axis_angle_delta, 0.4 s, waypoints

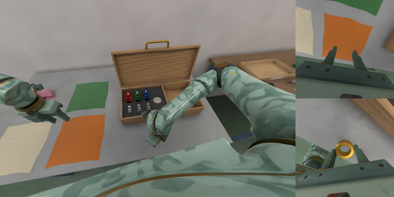R 235 -91 71, 0 0 -100, 64 -77 0, 55. L 397 325 171, 0 0 -100, -10 -99 0, 49. Base. Head -14 54. Camera 120 -18 594, 56 -14 -81, -25 -97 0

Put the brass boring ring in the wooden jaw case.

right position: 7.0 -2.3 5.1; rotation: -0.74 0.67 -0.09 0.1; gripper: 4.5
left position: 0.0 0.0 0.0
base: 0.0 0.0 0.0
